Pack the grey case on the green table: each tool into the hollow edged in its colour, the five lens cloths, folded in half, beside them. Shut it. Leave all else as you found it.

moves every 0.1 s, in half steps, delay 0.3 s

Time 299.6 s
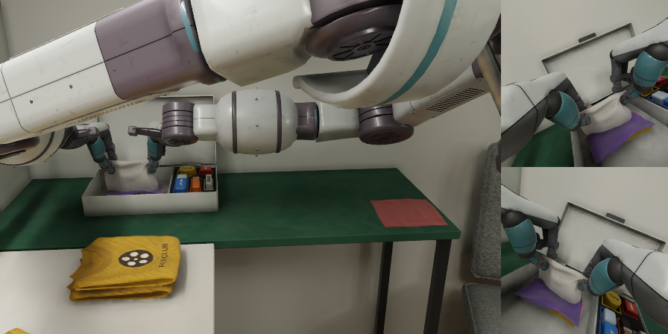C520 R435605555470590531483463591000t522549654i524568656m509556579e572561510 L407605555524590536496537407000t520454654i525435655m509444578e415536406

hold
hold
hold
hold
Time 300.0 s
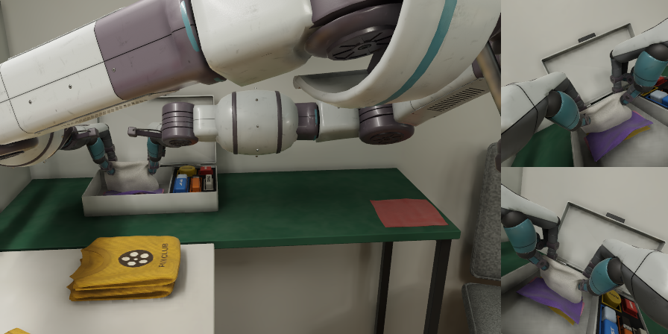C520 R435606554470590531483463591000t522549654i524568656m509556579e572562510 L408605554524590535496537407000t520454654i525435655m509444578e415536405

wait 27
R501502496 L501500496
R501504493 L499502492
R500506487501502498500 L500506487499500502500
R500506484 L500508484
R501506480 L501508480502500501500
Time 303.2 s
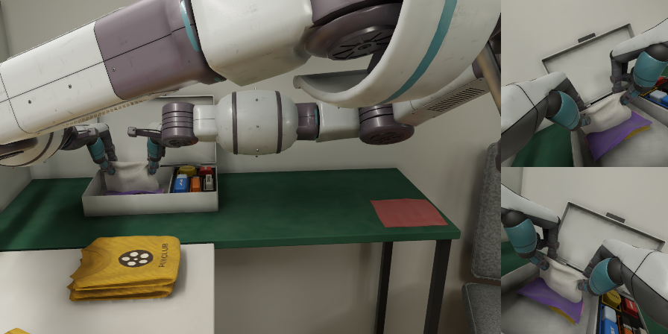C520 R435606553470590531483463591000t522549654i524568656m509556579e572562510 L408606553524591535496537407000t520454654i525435655m509444578e414536405

R503508481 L501508480502498501500
R501508480501500498500 L501510480
R501510480 L503508481499500502500
R501514483498500499500 L503512481
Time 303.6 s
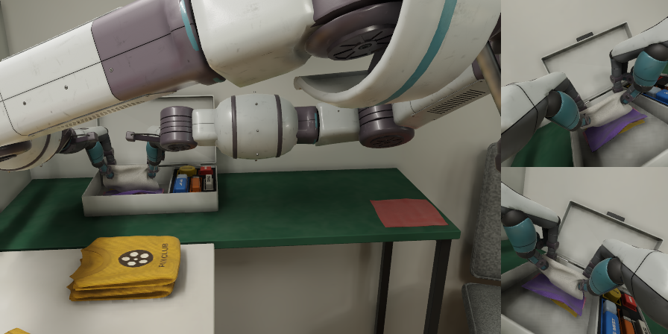C520 R436608549471590532483463591000t522549654i524568656m509556579e572564508 L408607549522591536496537407000t520454654i525435655m509444578e413536401

R501514483 L500512482
R501512483e498502499 L499514483
R501512483498500499500 L500514484498500499500
R502514486 L503514484
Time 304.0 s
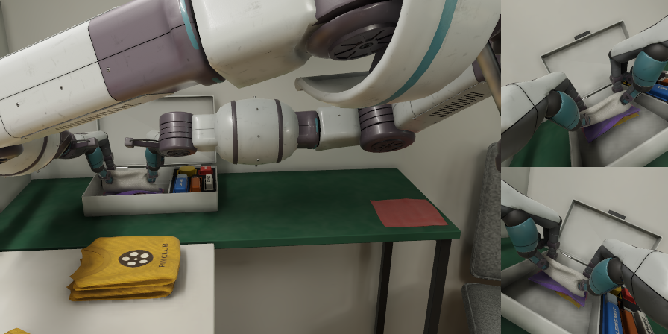C520 R436610545472591531483463591000t522549654i524568656m509556579e572566507 L408610545522591535496537407000t520454654i525435655m509444578e413537397

R500514487 L502512486
R499510489 L502510488499500502500
R499506492 L501506493
L501504496
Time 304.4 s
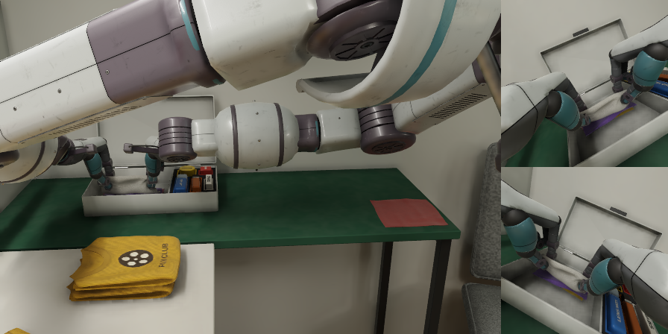C520 R436613543472591531483464592000t522549654i524568656m509556579e572567506 L408612542522591535496536407000t520454654i525435655m509444578e412538395

hold
hold
hold
Rt501510497i502490497m500500501 Lt502491497i502509497m500500501
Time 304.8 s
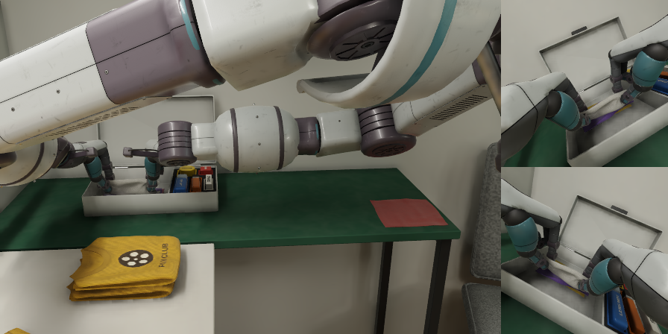C520 R436614542472591531483464592000t522549654i524568656m509556579e572567505 L408613542521592534496536407000t520454654i525435655m509444578e412538394

Rt500502498i500498498m500499506 Lt501498498i500501499m500501506
Rt500493499i499506499m500500507 Lt501505500i499491500m500502512
Rt500490499i499509499m500498510 Lt501508500i498483501m500500510
Rt500489500i499510500m500499509 Li498487500m500500508
Rt500494500i499506500m500498505 Li499494500m500500504
Ri500502500m500500503 Lm500500502
